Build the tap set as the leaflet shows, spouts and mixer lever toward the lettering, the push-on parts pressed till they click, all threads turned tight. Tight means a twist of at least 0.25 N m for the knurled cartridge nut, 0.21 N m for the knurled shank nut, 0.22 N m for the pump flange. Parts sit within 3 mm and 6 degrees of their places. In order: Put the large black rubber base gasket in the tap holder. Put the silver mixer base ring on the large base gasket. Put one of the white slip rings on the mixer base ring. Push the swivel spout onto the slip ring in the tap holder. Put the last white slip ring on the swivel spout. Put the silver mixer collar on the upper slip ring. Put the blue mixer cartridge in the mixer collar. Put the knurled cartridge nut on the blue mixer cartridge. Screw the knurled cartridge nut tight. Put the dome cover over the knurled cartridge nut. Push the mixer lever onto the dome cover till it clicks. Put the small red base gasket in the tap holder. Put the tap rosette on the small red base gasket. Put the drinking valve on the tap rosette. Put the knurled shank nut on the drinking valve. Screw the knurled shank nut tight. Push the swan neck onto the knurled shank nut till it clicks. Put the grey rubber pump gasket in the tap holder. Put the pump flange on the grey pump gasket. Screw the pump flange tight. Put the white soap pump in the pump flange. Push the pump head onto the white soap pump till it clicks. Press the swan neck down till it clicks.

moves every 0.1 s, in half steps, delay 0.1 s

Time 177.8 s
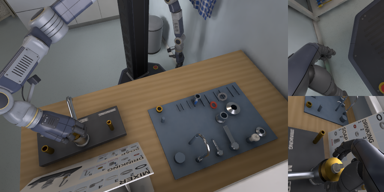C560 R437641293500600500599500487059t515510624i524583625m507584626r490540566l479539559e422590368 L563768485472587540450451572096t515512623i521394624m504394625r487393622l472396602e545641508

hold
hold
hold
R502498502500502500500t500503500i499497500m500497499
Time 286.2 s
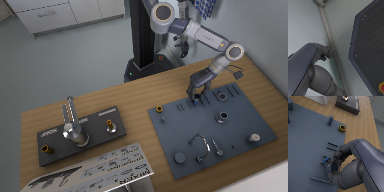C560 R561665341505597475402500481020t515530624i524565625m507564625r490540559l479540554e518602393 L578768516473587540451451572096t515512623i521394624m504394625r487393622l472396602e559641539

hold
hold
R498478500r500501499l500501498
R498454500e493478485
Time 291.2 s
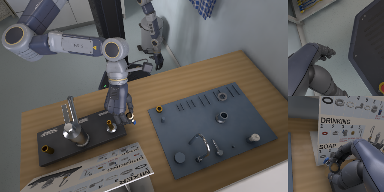C560 R484637306525597495481500402020t515530624i524565625m506564625r490543556l478542551e397592354 L521768482473587540451451572096t515512623i521394624m504394625r487393622l472396602e502641505

R459478496502430500500e417480540
R459476496500430498500e435478536
R461476494500432498500
R461476494500434500500
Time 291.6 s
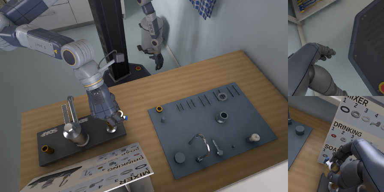C560 R475632305524597509534500406020t516530624i523565625m506564625r490543556l478542551e382588362 L521768482473587540451451572096t515512623i521394624m504394625r487393622l472396602e502641505

R463480493500434500500
R465490495500434498500
R474510498500446498500
R486534501500468500500
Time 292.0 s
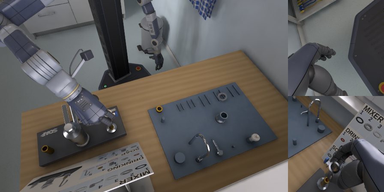C560 R467630304518596519574500433020t516530624i523565625m506564625r490543556l478542551e381591363 L521768482473587540451451572096t515512623i521394624m504394625r487393622l472396602e502641505

R494534503498486500500
R498516504
hold
hold
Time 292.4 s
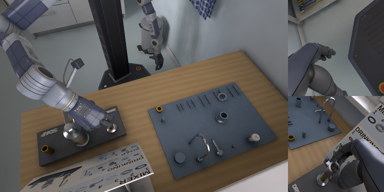C560 R465635304516597521581500441020t516530624i523565625m506564625r490543556l478542551e382594364 L521768482473587540451451572096t515512623i521394624m504394625r487393622l472396602e502641505

hold
R500498502
Rt501520494
R502498504
hold
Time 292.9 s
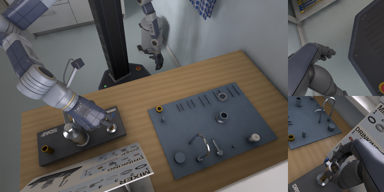C560 R465635304516597521580500441020t515530624i523565625m506564625r490543556l478542551e382594364 L521768482473587540451451572096t515512623i521394624m504394625r487393622l472396602e502641505

hold
hold
R500510502500498500500e502498498
R500520504
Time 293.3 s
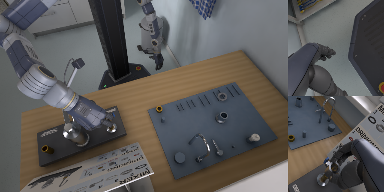C560 R465636304515597521581500441020t515530624i523565625m506564625r490543556l478542551e383594364 L521768482473587540451451572096t515512623i521394624m504394625r487393622l472396602e502641505

R500518504
R500514502500500500500
R500510502
R500510502
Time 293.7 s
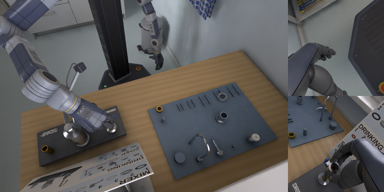C560 R466640304515597521581500441020t515530624i523565625m506564625r490543556l478542551e383596364 L521768482473587540451451572096t515512623i521394624m504394625r487393622l472396602e502641505

hold
hold
hold
hold
R500516504
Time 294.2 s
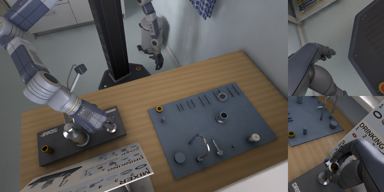C560 R465641304515597521581500441020t515530624i523565625m506564625r490543556l478542551e383597364 L521768482473587540451451572096t515512623i521394624m504394625r487393622l472396602e502641505

R500536504
R500544502
R500542502
R500538504e504512502
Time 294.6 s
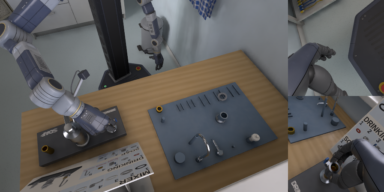C560 R465650304515597521581500441020t515530624i523565625m506564625r490543556l478542551e385602366 L521768482473587540451451572096t515512623i521394624m504394625r487393622l472396602e502641505

R500530502
R500514502
hold
hold
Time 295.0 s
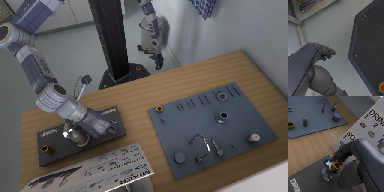C560 R465655304515597521581500442020t515530624i523565625m506564625r490543556l478542551e385603366 L521768482473587540451451572096t515512623i521394624m504394625r487393622l472396602e502641505

Rt501515496i499491498m500493498
Rt500505498i500497499m500498499
Rt500499500i500501500m500501500
Rt500498500i500502500m500502500
Rt500497500i500504500m500503500
